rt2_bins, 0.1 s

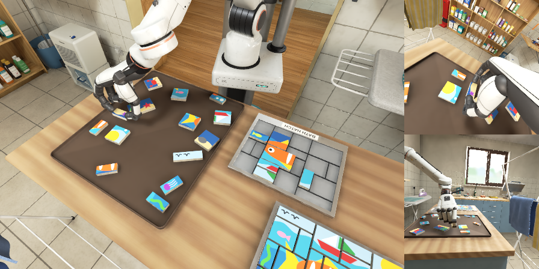R 539 -337 34, 18 -5 -98, -25 -97 0, 27, tips 23 33 156, 24 100 157, 9 64 90, -15 61 81, -31 60 73. Base. Camera 951 10 526, -61 -13 -78, -20 98 0

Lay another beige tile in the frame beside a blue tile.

0 126 143 131 128 128 128 232 128 128 128 128 128 128 128 128 128 128 128 128 128 128 128 128 128 128
